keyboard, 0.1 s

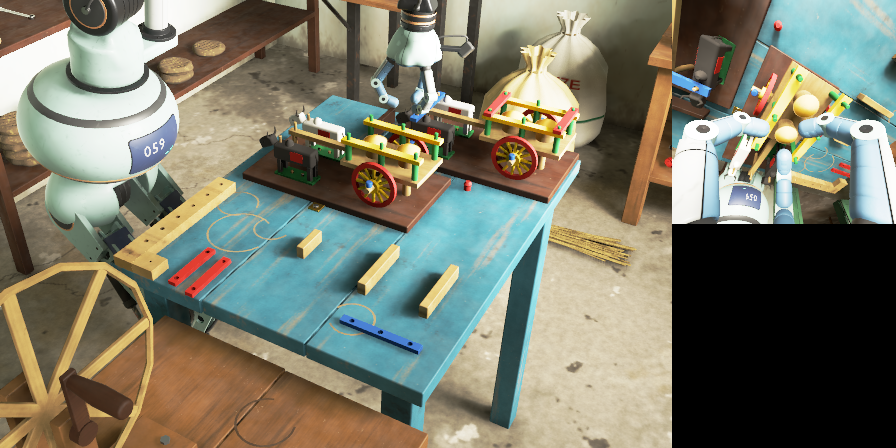R 126 672 1302, -6 100 -6, -52 -8 -85, 35, tips 0 -26 132, 22 13 132, -22 13 133. Base. Camera 849, 0 58 81, 100 1 0

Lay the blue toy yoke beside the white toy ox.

B 2 -1 0.0
